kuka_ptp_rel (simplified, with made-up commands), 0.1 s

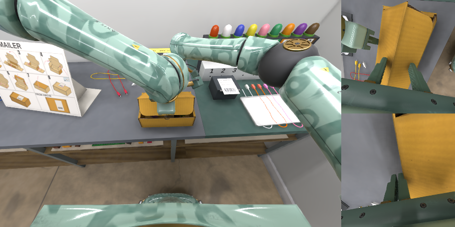R joints 104 6 -105 59 133 -79 -23, 600 14 71, -2 26 -97, -100 -7 0, 4. L joints 128 11 -113 120 101 -86 49, 461 15 149, 49 2 -87, -87 -4 -49, 48. Torso joints 246. Base. Head 0 54. Camera 178 0 470, 58 0 -81, 0 -100 0

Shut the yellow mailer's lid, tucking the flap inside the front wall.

R: GRIP(7.0)
L: PTP_REL {A1 -0.56, A2 0.01, A3 -0.20, A4 -0.70, A5 -0.52, A6 0.20, A7 -0.57}
L: GRIP(48.0)
